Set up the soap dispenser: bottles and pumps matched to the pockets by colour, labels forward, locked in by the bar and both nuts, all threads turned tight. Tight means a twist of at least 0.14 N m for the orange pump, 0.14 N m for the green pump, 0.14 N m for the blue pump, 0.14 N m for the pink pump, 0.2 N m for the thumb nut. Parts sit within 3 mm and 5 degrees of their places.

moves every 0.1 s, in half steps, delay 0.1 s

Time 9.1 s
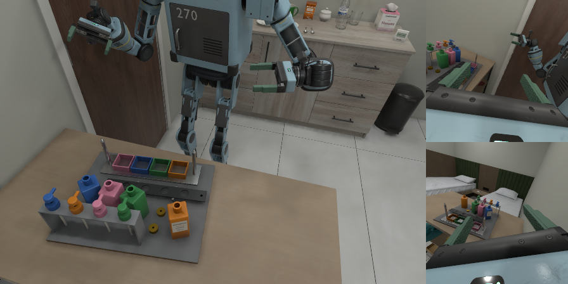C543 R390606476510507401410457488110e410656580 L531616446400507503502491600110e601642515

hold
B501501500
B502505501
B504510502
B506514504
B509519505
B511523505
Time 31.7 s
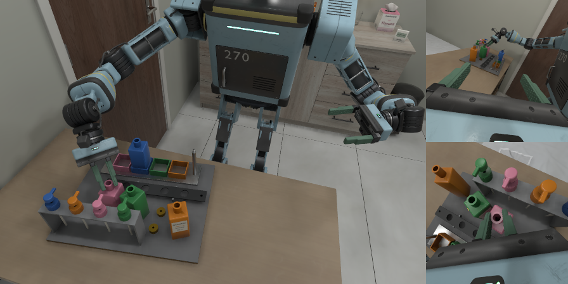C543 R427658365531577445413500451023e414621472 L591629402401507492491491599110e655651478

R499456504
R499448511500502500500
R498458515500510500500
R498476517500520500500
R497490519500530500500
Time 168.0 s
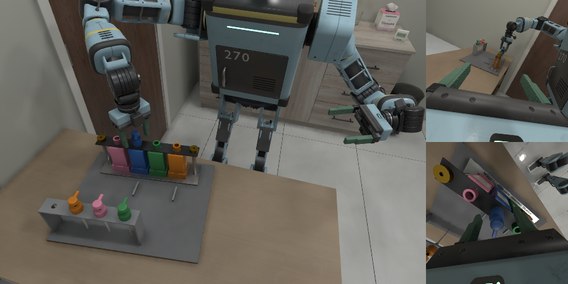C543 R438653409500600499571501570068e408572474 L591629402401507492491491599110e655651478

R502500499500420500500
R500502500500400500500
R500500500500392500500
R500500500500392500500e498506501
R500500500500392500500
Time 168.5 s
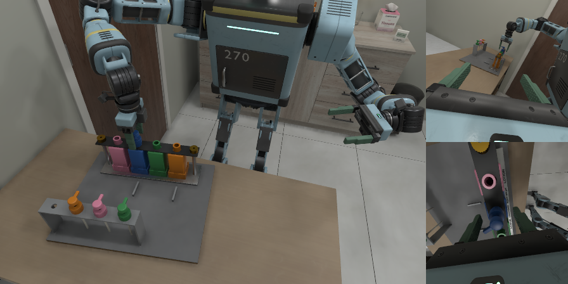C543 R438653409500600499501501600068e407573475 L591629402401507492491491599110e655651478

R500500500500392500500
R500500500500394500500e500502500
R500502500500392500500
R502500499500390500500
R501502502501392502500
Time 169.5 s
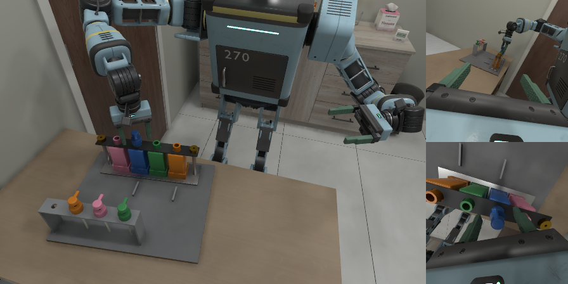C543 R438654409500600499411499455068e406576475 L591629402401507492491491599110e655651478

R500500500501392502500
R499500498501390502500
R500502500502392499500
R500500500502394499500e500500500
R500500500500392500500
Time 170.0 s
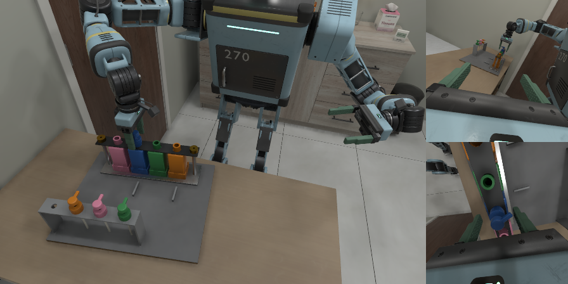C543 R438654409499600499492499400068e406578476 L591629402401507492491491599110e655651478

R502498499500390500500
R500500500500390500500
R500500500500392500500e500500500
R500502500501394502500
R500500500501394502500
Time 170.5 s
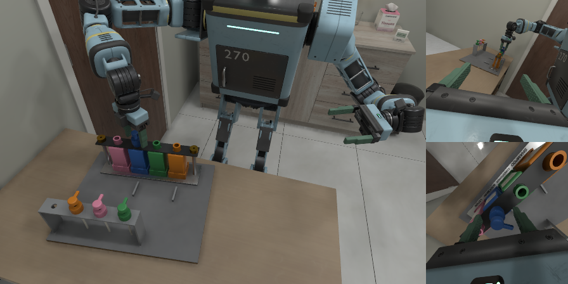C543 R438654409500600499582500442068e406579476 L591629402401507492491491599110e655651478

R500500500502396499500
R500500500502410499500e500498500
R500500500500430500500
R500500500500460500500
R500500500
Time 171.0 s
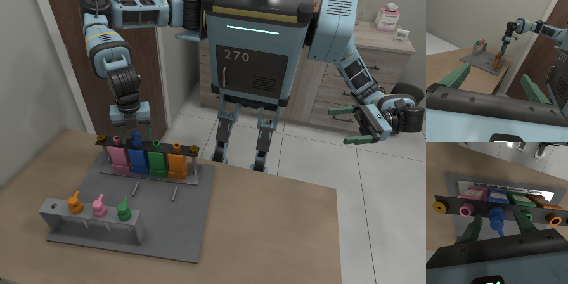C543 R438654408500600499597501525068e406579476 L591629402401507492491491599110e655651478

hold
R500500500500500500460
R500500500500500500460
R500500500500500500464
hold
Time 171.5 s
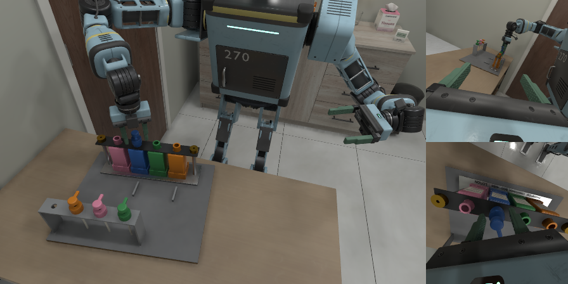C543 R438654409500600499595500531044e405580476 L591629402401507492491491599110e655651478

hold
hold
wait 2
R500500500500528500500
R500500500498558501500
R500500500498582501500
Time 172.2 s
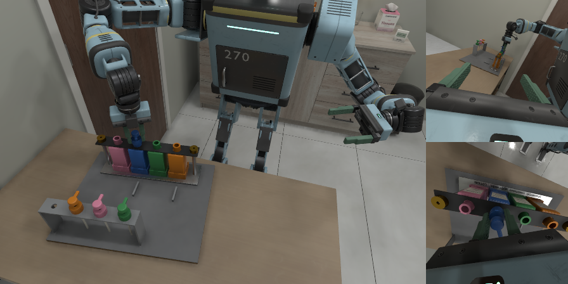C543 R438654409500600500597500523031e406580476 L591629402401507492491491599110e655651478

R500500500500598500500e501494498
R500500500500608500500
R500500500500608500500
R500500500500608500500e502494499
R498500501500608500500
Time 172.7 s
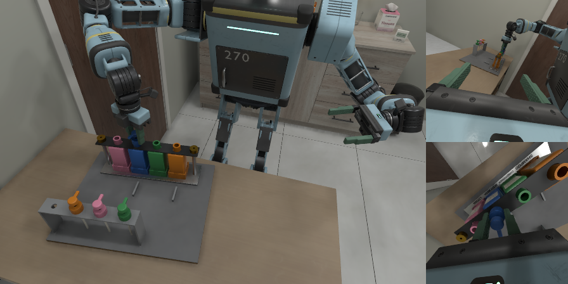C543 R438654409500600499578500437031e405579476 L591629402401507492491491599110e655652478

R500500500500608500500
R500502500500608500500e501494498
R500500500500608500500
R500500500500608500500
R498500501500608500500e502494499
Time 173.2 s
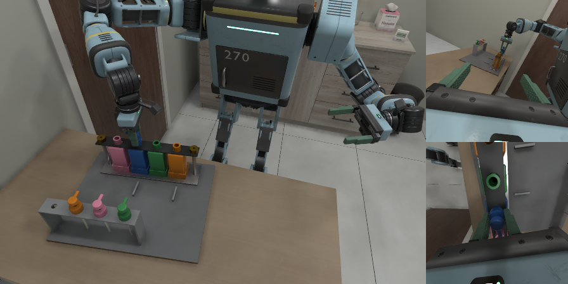C543 R438654408500600499487499401031e406578475 L591629402401507492491491599110e655652478

R499500502500608500500
R501500502500608500500
R500502500500608500500e503496495
R500502500500608500500
R500500500500606500500
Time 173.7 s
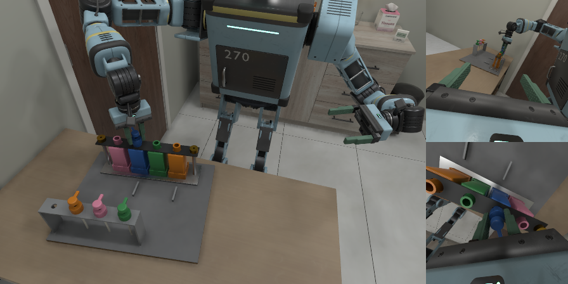C543 R438654408500600499408499460031e406577475 L591629402401507492491491599110e655651478

R500500500500608500500e502492499
R500502500500610500500
R500502500500608500500
R500500500500606500500e503490497
R500500500500608500500
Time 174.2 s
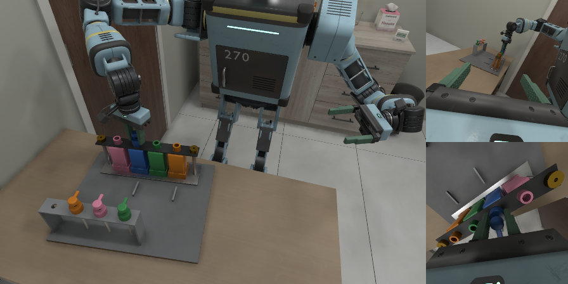C543 R438654408500600499418500557031e407575475 L591629402401507492491491599110e655651478

R500502500500608500500
R500502500500608500500
R500500500500608500500e503490497
R500500500500608500500
R500500500500606500500
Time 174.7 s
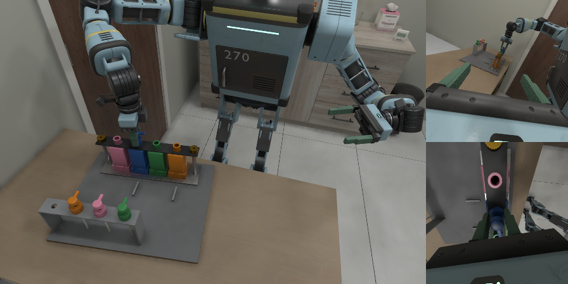C543 R438654408500600499506501600031e407573474 L591629402401507492491491599110e655651478

R500500500500590500500
R500500500500568500500e504488499
R498500501500538500500
hold
hold
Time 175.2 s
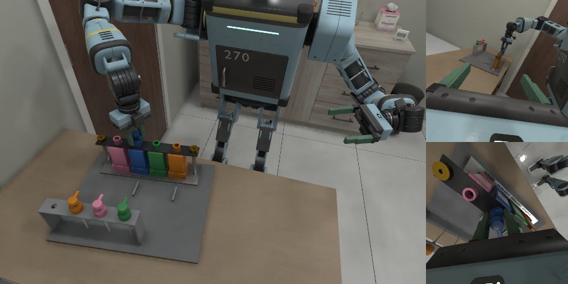C543 R438654408500600499570501571031e408571474 L591629402401507492491491599110e655651478

R500500500
R500500500501500502537
hold
hold
hold
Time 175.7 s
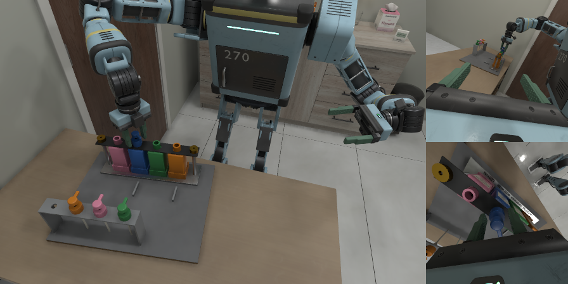C543 R438654408499600499571501571054e408571474 L591629402401507492491491599110e655651478

hold
hold
R500500500500496500500
R500500500500474500500
R500500500500446500500
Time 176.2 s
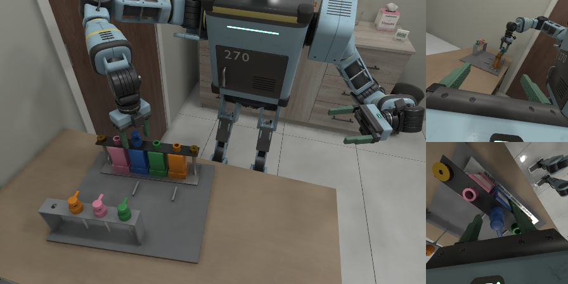C543 R438654408499600499568501573068e408571474 L591629402401507492491491599110e655651478

R500500500500420500500
R500500500500400500500
R501502502500394500500e497508503
R500500500500392500500
R500500500500390500500
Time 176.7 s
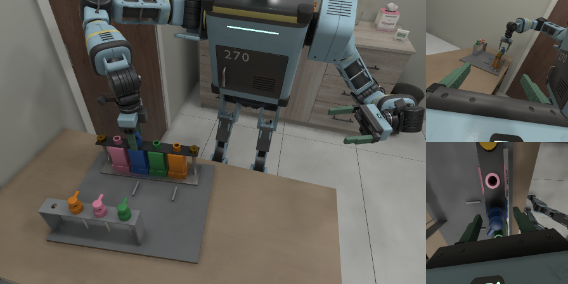C543 R438654409500600499490501600068e407574475 L591629402401507492491491599110e655651478

R500500500500392500500e499506498
R500500500501394502500
R500500500501392502500
R500500500500390500500e500502500
R500500500502392499500
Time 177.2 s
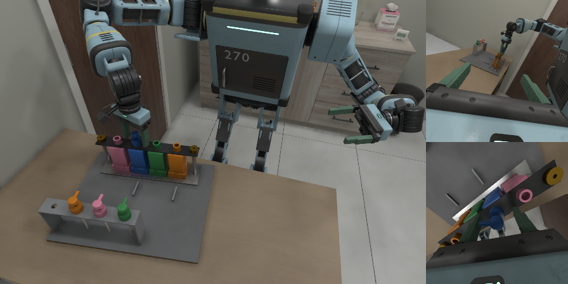C543 R438654409499600499410500543068e407576475 L591629402401507492491491599110e655651478

R500500500500394500500
R500502500500394500500
R500500500500392500500e500500500
R500498500500392500500
R500498500500392500500
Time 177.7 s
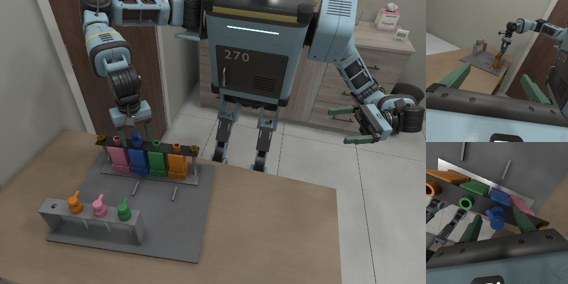C543 R438654409500600499416499446068e406576475 L591629402401507492491491599110e655651478

R500502500502392499500
R500500500500392500500
R500500500500392500500e500500500
R500500500501392502500
R501500498501392502500
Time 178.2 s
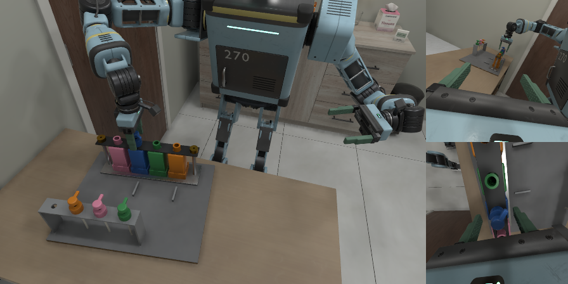C543 R438654409500600499503499400068e406578476 L591629402401507492491491599110e655651478

R500502500500392500500
R498500501500392500500e499500502
R500500500502394499500
R502498499502392499500
R500500500500392500500
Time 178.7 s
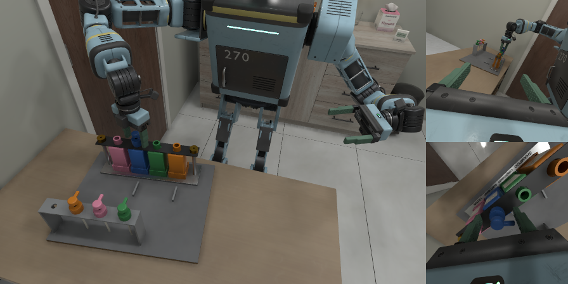C543 R438654409500600499586500450068e406579476 L591629402401507492491491599110e655651478

R500500500500394500500e500500500
R500500500500410500500
R500500500500432500500
R501502502500462500500
hold
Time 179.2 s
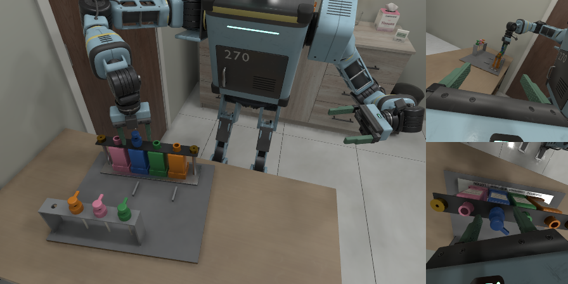C543 R438654409500600499596500528068e405580476 L591629402401507492491491599110e655651478

R500500500500498500500
R499500498501500502460
R499500498501500502460
R500500500500500500462
hold
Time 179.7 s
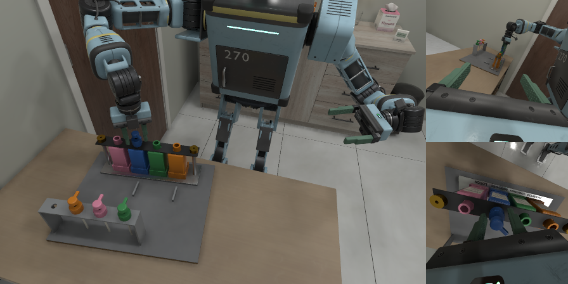C543 R438654408499600499595501531038e406580476 L591629402401507492491491599110e655651478

hold
hold
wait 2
R500500500500526500500
R500500500500556500500e501496498
R500500500500580500500
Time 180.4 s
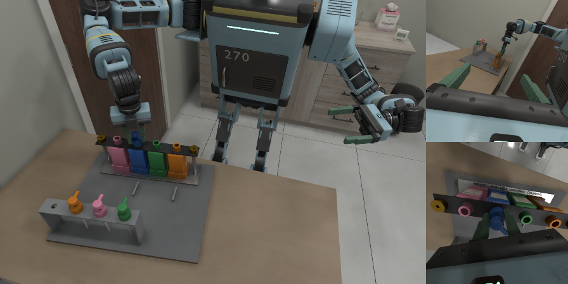C543 R438654409499600499598501517031e405580476 L591629402401507492491491599110e655651478

R500500500500596500500
R500500500500602500500e502492499
R500500500500604500500
R500500500498604501500
R500500500498604501500
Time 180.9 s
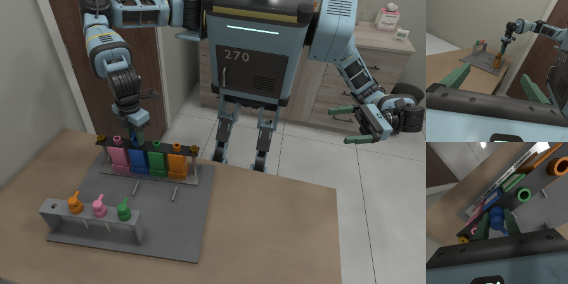C543 R438654408500600500574500432031e406579475 L591629402401507492491491599110e655651478

R500500500500602500500e501494498
R500500500500604500500
R500500500500604500500
R498500501498604501500e501492502
R498500501500604500500
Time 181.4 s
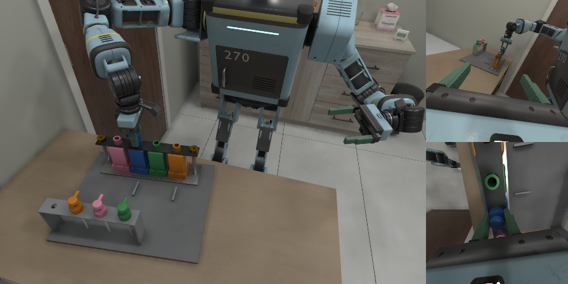C543 R438655408500600499485499401031e406579475 L591629402401507492491491599110e655652478

R500500500500604500500
R500500500500604500500e502492499
R500500500498604501500
R500500500498604501500
R500500500500604500500
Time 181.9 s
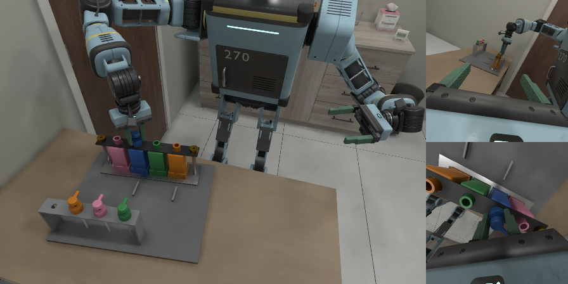C543 R438655409500600499409499458031e406577475 L591629402401507492491491599110e655651478

R500500500500604500500e502490499
R500500500500600500500
R500500500500586500500
R500500500500568500500
R500500500500548500500
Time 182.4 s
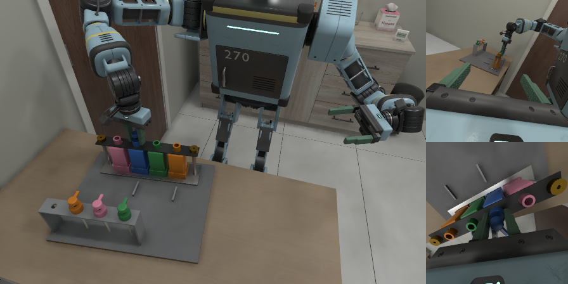C543 R438655409500600499410500544031e407576475 L591629402401507492491491599110e655651478

R500500500501530502500
R500500500501522502500
R498500501500520500500
R498500501500514500500
hold
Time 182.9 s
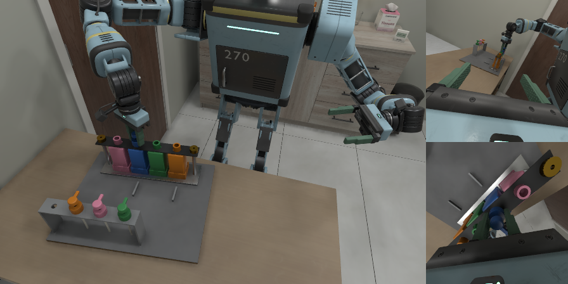C543 R438655409500600499424500565031e407576475 L591629402401507492491491599110e655651478

R500500500
hold
R500500500500502500514
hold
hold
hold
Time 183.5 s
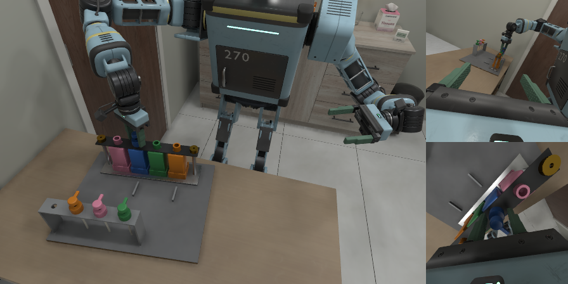C543 R438655409500600499425500566045e407576475 L591629402401507492491491599110e655651478

R500498500
R500488500
R500474500
R499456496e502478506
R497444490498498501503e505472503
R496452478493494504500
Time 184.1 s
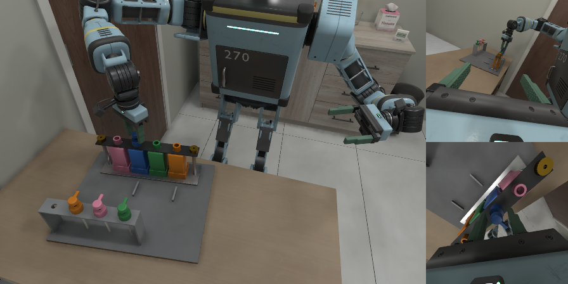C543 R438649408500600499425500566045e407573476 L591629402401507492491491599110e655651478

R493468467487488507500
R490480453482484509500
R487486441476480510500
R484492423474478511500
R482494408474478513500
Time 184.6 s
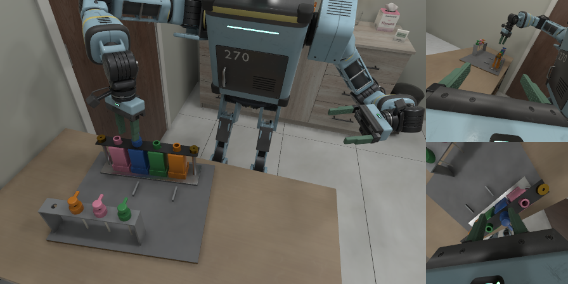C543 R436640398494599485417504556048e408570475 L591629402401507492491491599110e655651478

R481496404474480513500e520506466
R482496408474480511500e519508468
R483498409474478511500e517514471
R483500409472478511500e517518471
R484506413472478511500e517520471
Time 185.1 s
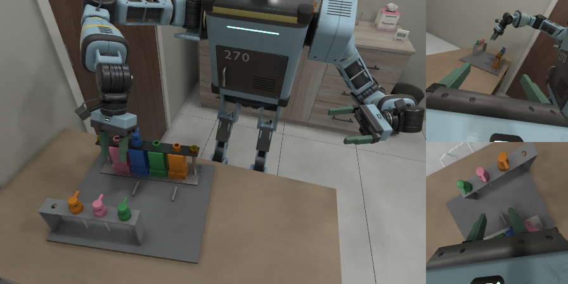C543 R431639373489591460407505537048e413573466 L591629402401507492491491599110e655651478

R485512419472478513500
R488516429474480513500
R491518442478482510500
R494516462483486506500
R496512476488492503500
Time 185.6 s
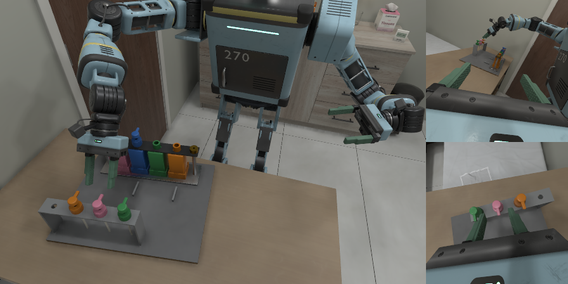C543 R427642352489578439402501518048e417580459 L591629402401507492491491599110e655651478

hold
R499502498
hold
hold
hold
R499508498
